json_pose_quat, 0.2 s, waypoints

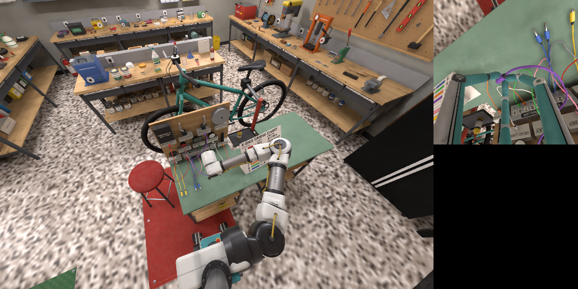R 471 -140 190, 18 -12 -98, 81 59 8, 5, tips 0 -19 198, 3 2 199, -5 1 200. Base. Camera 11 -29 1164, 57 -17 -80, -30 -95 -1
{"arm": {"position": [0.471, -0.140, 0.190], "rotation": [0.106, 0.455, 0.884, -0.011], "gripper": 0.005, "thumb": [0.000, -0.019, 0.198], "index": [0.003, 0.002, 0.199], "middle": [-0.005, 0.001, 0.200]}, "base": [0.000, 0.000, 0.000]}

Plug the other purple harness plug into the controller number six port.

{"arm": {"position": [0.499, -0.165, 0.187], "rotation": [0.173, 0.225, 0.959, -0.016], "gripper": 0.015, "thumb": [0.000, -0.007, 0.194], "index": [-0.015, -0.009, 0.190], "middle": [0.014, -0.009, 0.191]}}
